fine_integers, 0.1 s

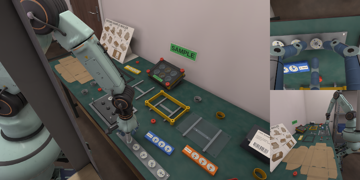R 344 -215 56, 1 0 -100, 34 94 0, 39, tips 0 -27 146, 24 14 146, -24 14 147. Base. Camera 204 -607 694, 32 69 -65, 89 -46 -4
34366,-21515,5589,5479,30880,-25,3886,0,-2740,14615,2380,1376,14637,-2367,1380,14661,0,0,0

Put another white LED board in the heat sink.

34374,-21375,4389,5481,30876,-38,3947,0,-2757,14619,2419,1347,14714,-2429,1424,14643,4,-3,0
